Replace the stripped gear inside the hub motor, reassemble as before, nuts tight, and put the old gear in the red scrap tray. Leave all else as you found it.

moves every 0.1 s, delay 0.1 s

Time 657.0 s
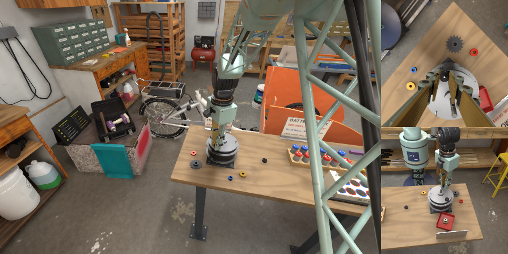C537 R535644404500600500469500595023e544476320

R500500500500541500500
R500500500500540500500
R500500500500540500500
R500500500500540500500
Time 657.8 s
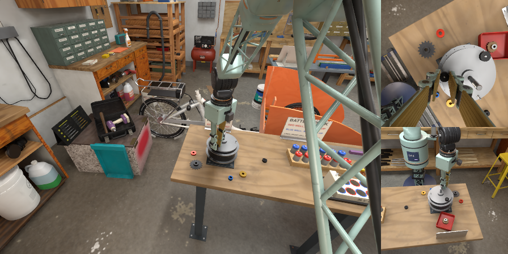C537 R535644404500600500579499561023e544476320

R500500500500541501500
R500500500500540500500
R500500500500540501500
R500500500500541501500
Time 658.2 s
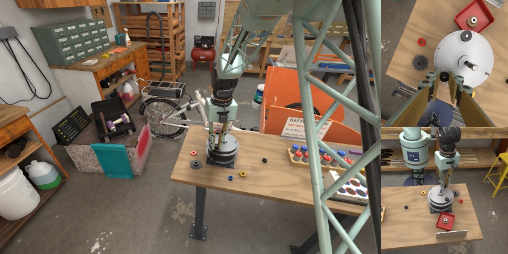C537 R535644404501600500600499505023e544477320

R500500500500541500500
R500500500500540500500
R500500500500540501500
R500500500500540500500
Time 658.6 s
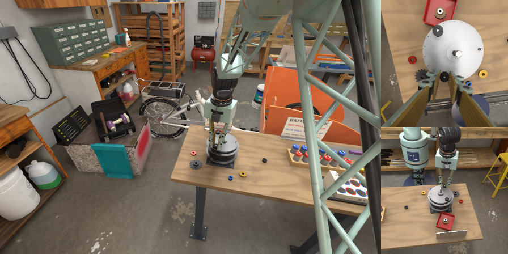C537 R535644404500600500584499446023e544477320

R500500500500541500500
R500500500501541500500
R500500500500540500500
R500500500500540500500
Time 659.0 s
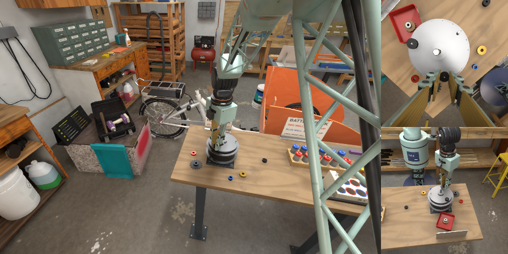C537 R535644404500600500538500407023e544477320

R500500500501540500500
R500500500500540500500
R500500500500540500500
R500500500501540500500
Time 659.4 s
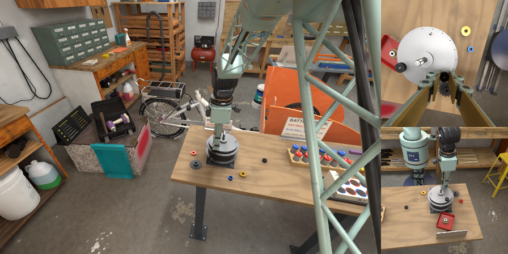C537 R535644404500600499478499402023e544477320

R500500500501541500500
R500500500500541500500
R500500500500536500500
R500500500501521500500
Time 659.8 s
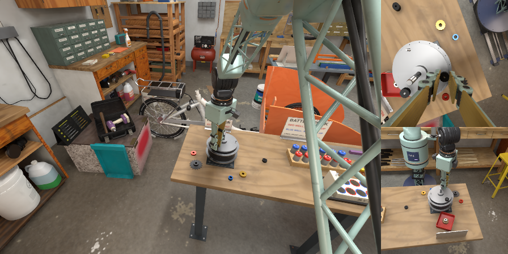C537 R535644404500600500426500433023e544477320

R500500500500507500500
R500500500500501500500
hold
R500500500500500500512
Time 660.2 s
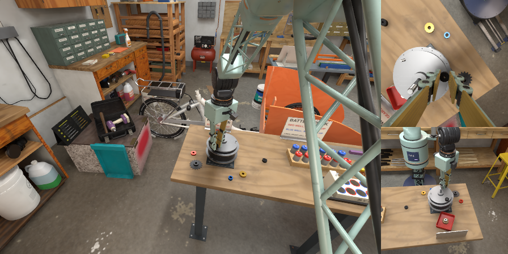C537 R535644404500600500414500448023e544477320

hold
hold
hold
R500500500
hold
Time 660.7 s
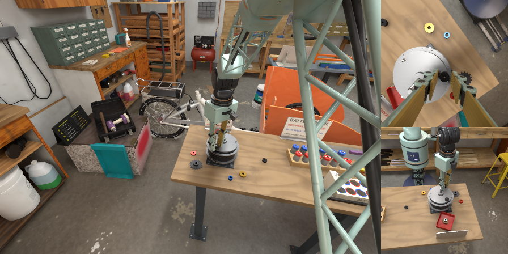C537 R535644404500600500414500448035e544477320

R500500500500496500500
R500500500500481500500
R500500500500467500500
R500500500500461500500
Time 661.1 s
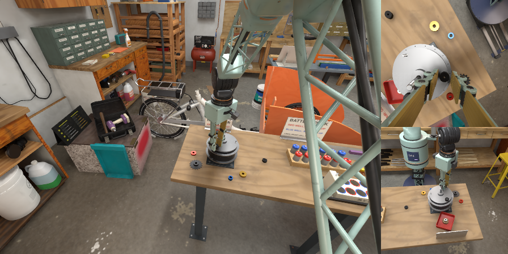C537 R535644404500600500426500433035e544477320

R500500500500459500500
R500500500500459500500
R500500500500460500500
R500500500500460500500
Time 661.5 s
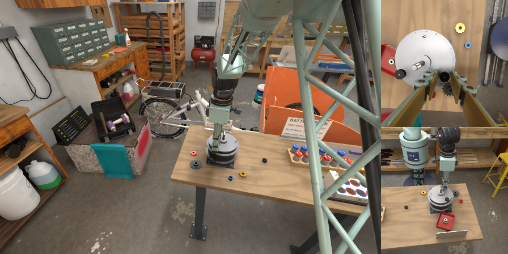C537 R535644404500600500478500403035e544477320

R500500500500460500500
R500500500500460500500
R500500500500460500500
R500500500500459500500
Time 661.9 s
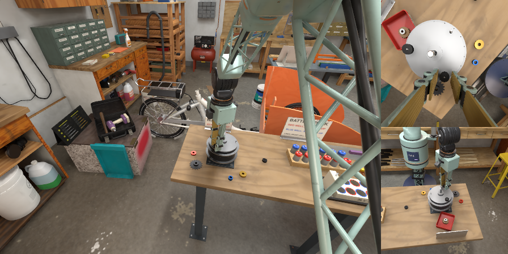C537 R535644404500600500537500407035e544477320

R500500500500460500500
R500499500500460500500
R500500500500460500500
R500500500500459500500
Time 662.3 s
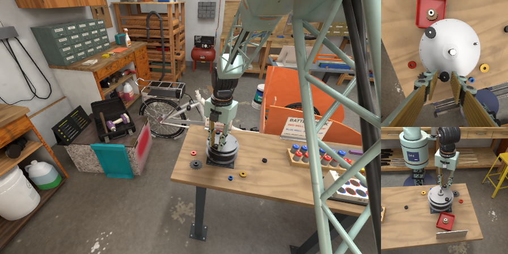C537 R535644404500600500584500446035e544477320

R500500500500460500500
R500500500500460500500
R500500500500460500500
R500500500500459500500
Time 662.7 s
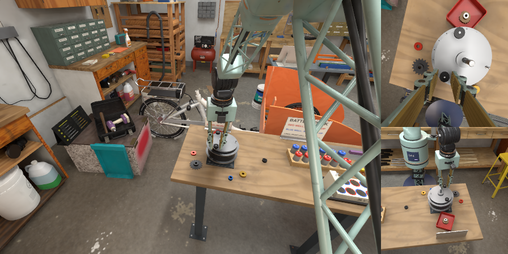C537 R535644404500600500600500504035e544477320

R500500500500459500500
R500500500500460500500
R500500500500460500500
R500500500500460500500
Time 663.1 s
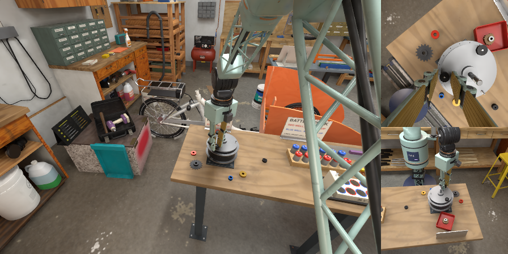C537 R535644404500600500580500560035e544477320

R500500500500460500500
R500500500500460500500
R500500500500460500500
R500500500500459500500
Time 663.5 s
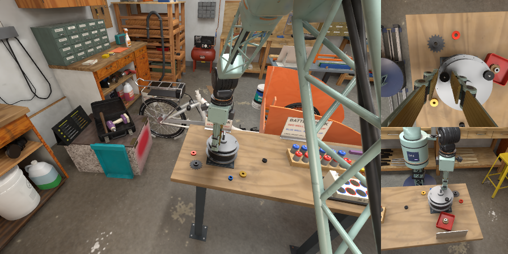C537 R535644404500600500531500595035e544477320

R500500500500459500500
R500499500500460500500
R500500500500460500500
R500500500500466500500
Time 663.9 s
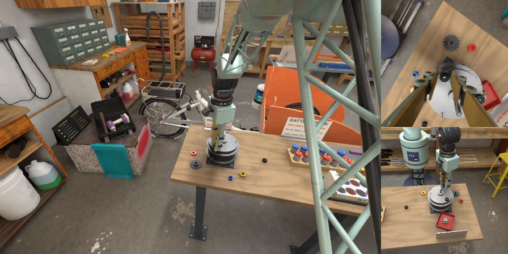C537 R535644404500600500470500595035e544477320

R500500500500482500500
hold
R500500500501500500500
R500500501501500500465
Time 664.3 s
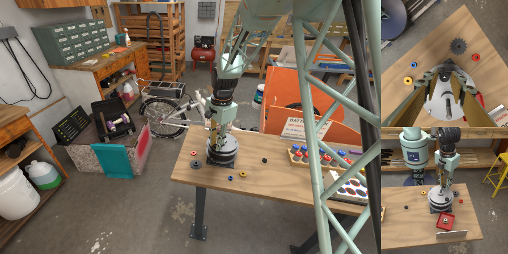C537 R535644404500600500448500586035e544477320

R500500500500500500500
hold
hold
hold
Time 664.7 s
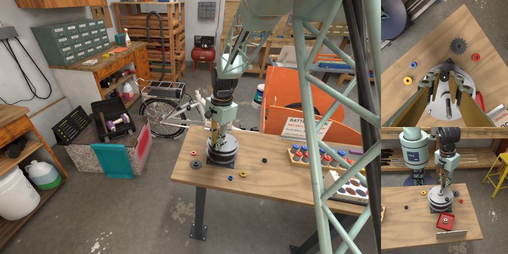C537 R535644404500600500448500585023e544477320

hold
R500500500500507500500
R500500500500522500500
R500500500500535500500
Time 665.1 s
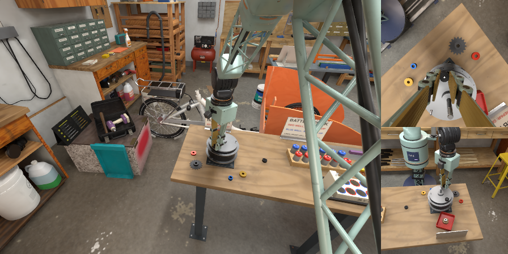C537 R535644404500600500456500590023e544477320

R500500500500540500500
R500500500500540500500
R500500500500540500500
R500500500500540500500
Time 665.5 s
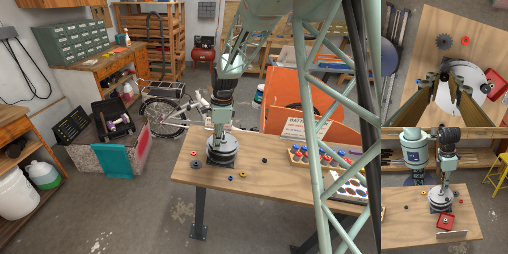C537 R535644404500600500513500599023e544477320

R500500500500540500500
R500500500500541500500
R500500500500541500500
R500500500500540500500
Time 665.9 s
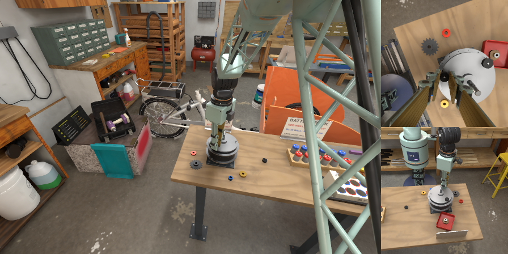C537 R535644404500600500568500573023e544477320

R500500500500540500500
R500500500500540500500
R500500500500541500500
R500500500500541500500
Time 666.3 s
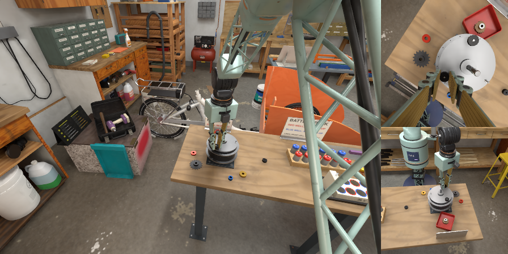C537 R535644404500600500599500513023e544477320

R500500500500540500500
R500500500500540500500
R500500500500541500500
R500500500500541500500
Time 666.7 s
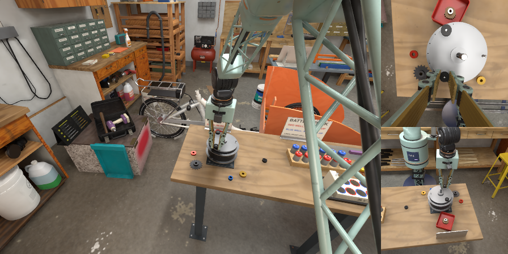C537 R535644404500600500592500461023e544477320

R500500500500540500500
R500500500500540500500
R500501500500540500500
R500501500500541500500
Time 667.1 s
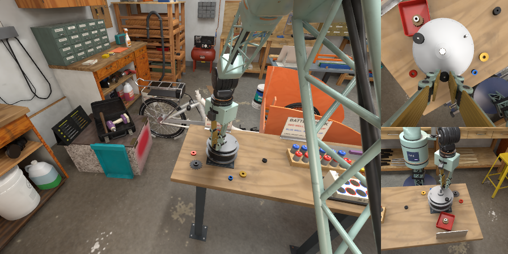C537 R535644404500600500553500415023e544477320

R500501500500541500500
R500501500500540500500
R500501500500540500500
R500501500500540500500
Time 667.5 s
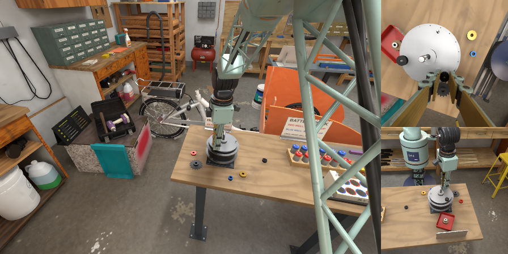C537 R535644404500600500495500400023e544477320

R500501500500540500500
R500501500500540500500
R500501500500541500500
R500501500500541500500
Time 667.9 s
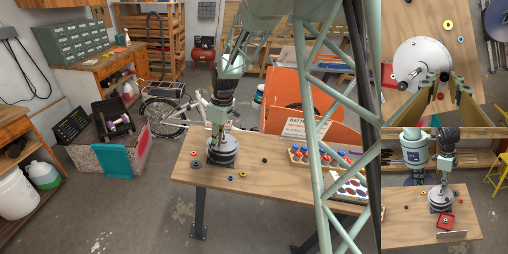C537 R535644404500600500438500421023e544477320

R500501500500531500500
R500501500500515500500
hold
hold
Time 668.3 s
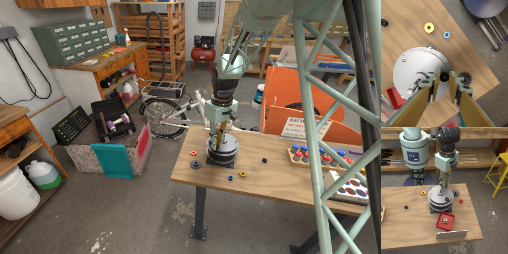C537 R535644404500600500414500449023e544477320

R500501500500499500512
hold
hold
hold
R500499500500497500500
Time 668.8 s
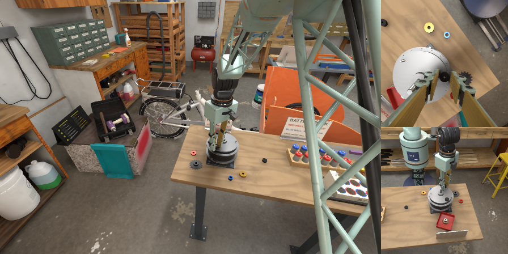C537 R535644404500600500414500449035e544477320

R500499500500483500500
R500500500500468500500
R500500500500460500500
R500500500500459500500
